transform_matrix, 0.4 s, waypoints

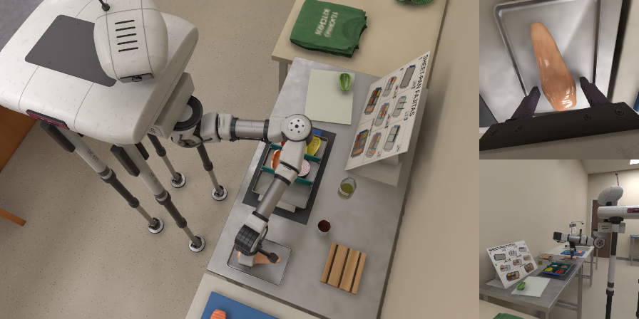R 554 -267 20, -1 0 -100, 11 -99 0, 78. Base. Camera 722 -508 1361, -23 38 -90, 93 37 -8
matrix: 0.993 0.114 -0.005 0.554 0.114 -0.993 0.003 -0.267 -0.005 -0.004 -1.000 0.020; gripper: 0.078
base: 0.000 0.000 0.000

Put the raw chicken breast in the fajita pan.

matrix: 0.993 0.116 -0.004 0.554 0.116 -0.993 0.001 -0.266 -0.004 -0.002 -1.000 0.020; gripper: 0.068
